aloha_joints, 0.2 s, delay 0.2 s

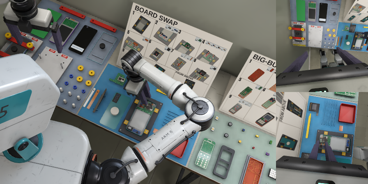R joints 96 46 -105 105 -95 96 -18, 434 -287 903, -7 -30 -95, -97 24 -1, 24. L joints 131 25 -103 88 127 -97 61, 427 105 1168, 0 0 -100, 0 -100 0, 128. Torso joints 366. Base. Camera -85 -278 2031, 43 2 -90, 20 -98 7
[2.289, 0.444, -1.795, 1.540, 2.210, -1.697, 1.064, 1.00, 1.671, 0.797, -1.831, 1.825, -1.650, 1.668, -0.307, 0.19, 0.366, 0.000, 0.000, 0.000]

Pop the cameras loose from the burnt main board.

[2.289, 0.444, -1.795, 1.541, 2.210, -1.697, 1.065, 1.00, 1.641, 0.773, -1.891, 1.859, -1.709, 1.719, -0.243, 0.19, 0.366, 0.000, 0.000, 0.000]
